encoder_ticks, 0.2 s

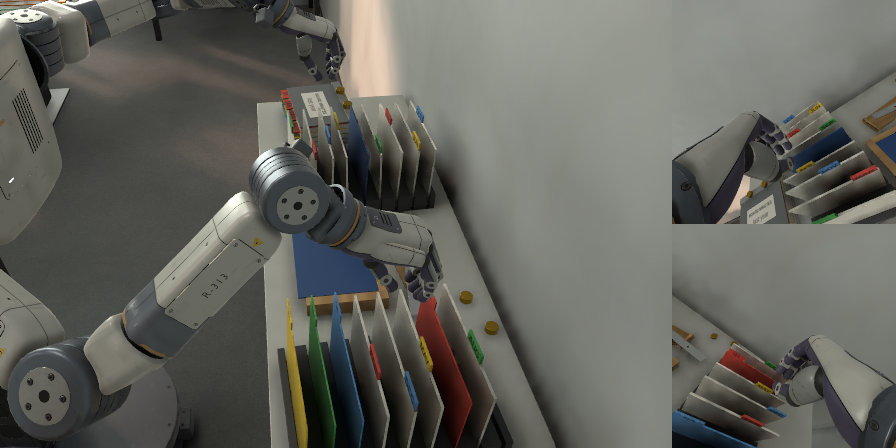R joints 64 30 -31 84 43 -82 13, 711 -232 288, 17 4 -98, 96 21 18, 10, tips 15 34 124, 21 59 125, 4 59 125, -13 60 122, -28 62 109. L joints 82 67 -67 113 55 -79 55, 586 335 289, 17 4 -98, -97 -19 -17, 10, tips 15 -34 124, 21 -60 125, 4 -59 125, -12 -60 122, -28 -62 109. Torso joints 636. Base. Camera 644 -739 818, -2 76 -65, 100 3 0
2780,2392,1698,2999,2540,1110,2199,10,15,34,124,21,59,125,4,59,125,-13,60,122,-28,62,109,2981,2807,1289,3331,2669,1152,2676,10,15,-34,124,21,-60,125,4,-59,125,-12,-60,122,-28,-62,109,636,0,0,2048

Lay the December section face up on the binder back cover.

2782,2391,1699,2998,2540,1109,2199,10,15,34,124,21,59,125,4,59,125,-13,60,122,-28,61,109,2982,2806,1290,3330,2670,1151,2674,10,15,-34,124,21,-59,125,4,-59,125,-12,-60,122,-28,-61,109,629,0,0,2048
